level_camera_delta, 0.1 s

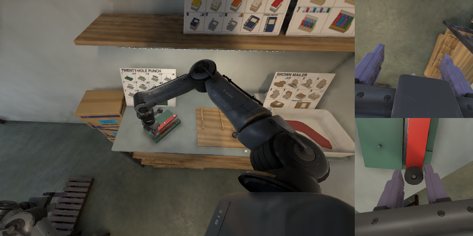R -157 699 342, 0 100 0, 87 0 -49, 36. L -537 660 -63, 0 100 0, 0 0 100, 94. Base. Camera 811, 0 85 53, 100 0 0

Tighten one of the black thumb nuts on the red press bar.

R500500500500441500500 L500500500
